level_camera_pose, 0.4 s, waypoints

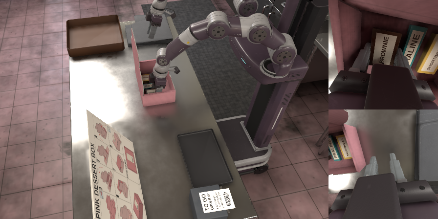R -63 925 1324, -26 96 -12, -22 6 97, 30. L -32 1063 1028, -17 98 -3, -21 -1 98, 54. Base. Camera 1086, 1 76 65, 100 -1 0
R484731581474596488478506597030 L492766507483598497479499598054 B500500500

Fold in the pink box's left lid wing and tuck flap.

R484730580474596489476505597030 L492765507482598497479499598067
